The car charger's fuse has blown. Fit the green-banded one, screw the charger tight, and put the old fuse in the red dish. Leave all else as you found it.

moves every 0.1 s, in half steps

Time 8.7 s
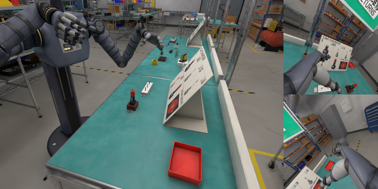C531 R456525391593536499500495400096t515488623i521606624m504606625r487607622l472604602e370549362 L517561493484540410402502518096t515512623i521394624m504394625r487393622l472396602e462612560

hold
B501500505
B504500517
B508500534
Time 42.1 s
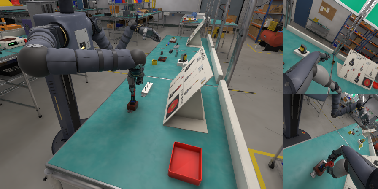C531 R492598417500600500493500600012t515533624i523558624m506561625r490542556l478541551e427542360 L519561544521540411403503478096t515512623i521394624m504394625r487393622l472396602e442612584

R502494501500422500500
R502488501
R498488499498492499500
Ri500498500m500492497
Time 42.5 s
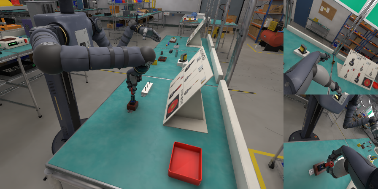C531 R492596417500600500459500591012t514532624i523557624m506561625r490543556l478541551e435541364 L519561544521540411403502478096t515512623i521394624m504394625r487393622l472396602e443612584

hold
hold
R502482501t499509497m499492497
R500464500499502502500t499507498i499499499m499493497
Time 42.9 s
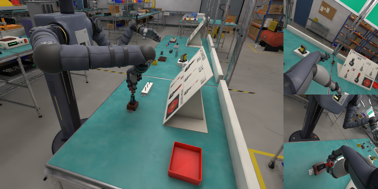C531 R493593417501600500459500591012t514532624i524557625m506562625r490543556l478541551e435541364 L519561544521540411403502478096t515512623i521394624m504394625r487393622l472396602e443612584

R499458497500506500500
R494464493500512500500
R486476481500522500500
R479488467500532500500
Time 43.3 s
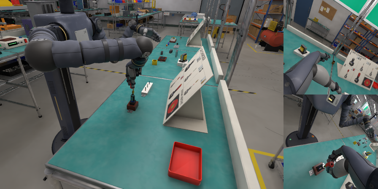C531 R491587414500600500470500595012t514532624i523557624m506561625r490543556l478541551e431539362 L519561544521539411403502478096t515512623i521394624m504394625r487393622l472396602e443612584

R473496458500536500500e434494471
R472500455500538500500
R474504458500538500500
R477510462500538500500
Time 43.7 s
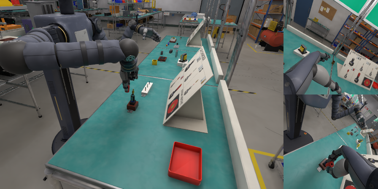C531 R485587405500600500498500600012t514532624i523557624m506561625r490543556l478541551e417539356 L519561544521539411403502478096t515512623i521394624m504394625r487393622l472396602e443612584

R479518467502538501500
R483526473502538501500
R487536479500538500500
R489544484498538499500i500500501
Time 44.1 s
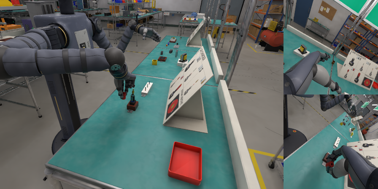C531 R482592400500600500523500597012t514532624i523557624m506561625r490543556l478541551e405541353 L519561544521540411403502478096t515512623i521394624m504394625r487393622l472396602e443612584

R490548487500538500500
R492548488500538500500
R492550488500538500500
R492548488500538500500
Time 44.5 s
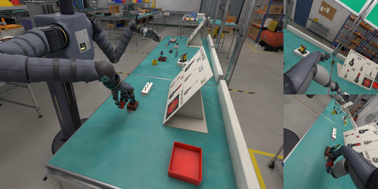C531 R480604397500600500552500585013t514532624i523558625m506561625r490543556l478541551e397544352 L519561544521540411403502478096t515512623i521394624m504394625r487393622l472396602e443612584

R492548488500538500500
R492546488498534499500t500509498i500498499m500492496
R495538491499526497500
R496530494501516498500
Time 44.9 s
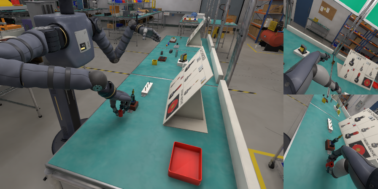C531 R479613395500600500570500571012t514532624i523557625m506561625r490543556l478541551e391546352 L519561544521540411403502478096t515512623i521394624m504394625r487393622l472396602e443612584

R498524499500508500500t501510497
R500520500t500508498i500500499m500494498
R500512500t500503499i499500500m500498499
Rt499499500i500501500m500501500
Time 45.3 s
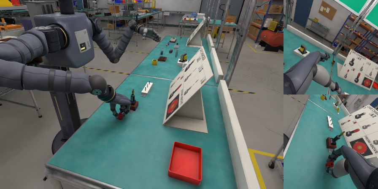C531 R479617395500600500572500570013t514532624i523558625m506562625r490543556l478541551e391546352 L519561544521540411403502478096t515512623i521394624m504394625r487393622l472396602e443612584

Rt499497500i500502500m500502500
Rt500496500i500503500m500503500
R500500500t500496500i500505500m500504500
Rt501494500i500510501m500507500r500498504l500499502
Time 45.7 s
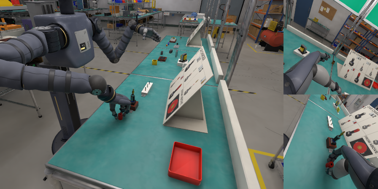C531 R479617395500600500572500570022t514527624i523562625m506566625r490543556l478541551e391546352 L519561544521540411403502478096t515512623i521394624m504394625r487393622l472396602e443612584

Rm500505500l500498505
Ri500506500r500498507l500499504
Ri500503500m500501500r500500504
R500496500r500500502l500500502
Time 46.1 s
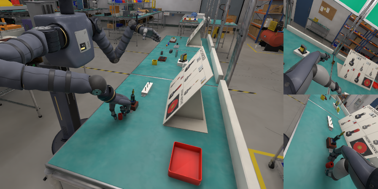C531 R479617395500600500572500570031t515523624i523570625m506570625r490541562l478540556e391546352 L519561544521540411403502478096t515512623i521394624m504394625r487393622l472396602e443612584

R500480500r500500502
R500460500
R500452500r500500502l501500502
R499458502r500500502
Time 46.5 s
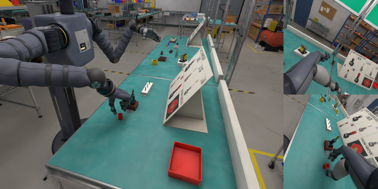C531 R479610395500600500572500570032t515523624i523570625m506570625r490541564l478540557e390545352 L519561544521540411403502478096t515512623i521394624m504394625r487393622l472396602e443612584

R500474500
Rr500499501l500500501
R500500500l500499501
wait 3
Rt500499500i500502500
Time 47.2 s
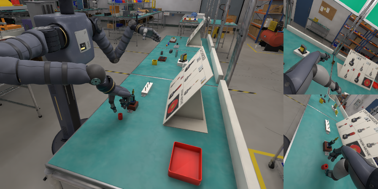C531 R479607395500600500572500570032t515523624i523570625m506570625r490540566l479539560e389545352 L519561544521540411403502478096t515512623i521394624m504394625r487393622l472396602e443612584

Rt500492501i499511502m499492496
Rt500479502i496523502m499481479
Rt500471500i495529500m500474460
Rt501473497i495524496m500483458
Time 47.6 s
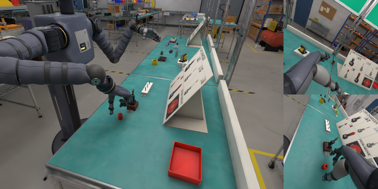C531 R479607395500600500572500570057t514499626i519597626m505546595r490540566l479539560e389545352 L519561544521540411403502478096t515512623i521394624m504394625r487393622l472396602e443612584

Ri495513496m501495475
Rm501499490
Rm500500495
hold
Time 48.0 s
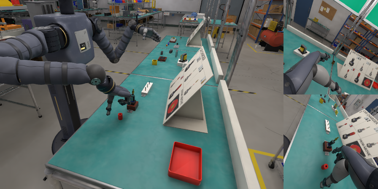C531 R479607395500600500572500570071t515488623i515605623m506544576r490540566l479539560e389545352 L519561544521540411403502478096t515512623i521394624m504394625r487393622l472396602e443612584

hold
R502480505498496495500t500513502i500486502m500500499
R505456513496492489500t500518502i500481502
R508432521496488485500i500483501
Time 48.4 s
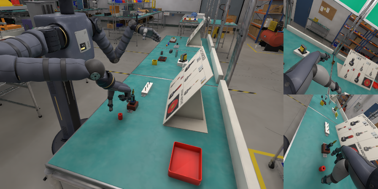C531 R480601396505600498569498573051t515501625i515590625m506544574r490540566l479539560e389545353 L519561544521540411403502478096t515512623i521394624m504394625r487393622l472396602e443612584

R515422531493486482500t500511500i500487500e504486502
R525432548491484481500t500511499i500488500e522484501
R536450563490482478500t500513499i500487500e541484500
R542476575492482479500t500511500i500488500e556488501
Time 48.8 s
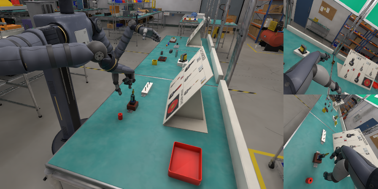C531 R485588405519598493560494580032t515513624i515577625m506544574r490540566l479539560e393542352 L519561544521540411403502478096t515512623i521394624m504394625r487393622l472396602e443612584

R542496575493484482500t500510500i500488500e562488503
R529516554494488484500t500509500i500489500
R516526529497490488500t500509500i500495500
R504522511499494493500t500510500i500496500
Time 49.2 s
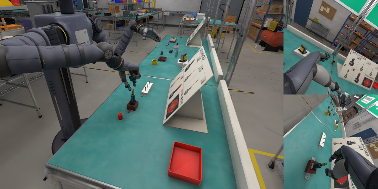C531 R492591417531595491550491586013t515526624i515564625m506544574r490540566l479539560e403541353 L519561544521540411403502478096t515512623i521394624m504394625r487393622l472396602e443612584

Rt500501500i500495499
R500500500t500501500i500498500
Rt500501500i500498500
Rt501507499i501495499m500500499r500500499l500500499
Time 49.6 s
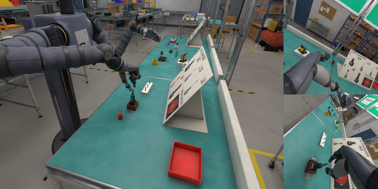C531 R492591417531595491550491586009t515528624i516561625m506544574r490540566l479539560e403541353 L519561544521540411403502478096t515512623i521394624m504394625r487393622l472396602e443612584

Rt500501500i500499500m500500501r500500501l501500500
R500504500t500505499i500496499m500500499r500500499l500500499
R502512501t499500501i499504501m500500501r500500501l500500501
R501518503
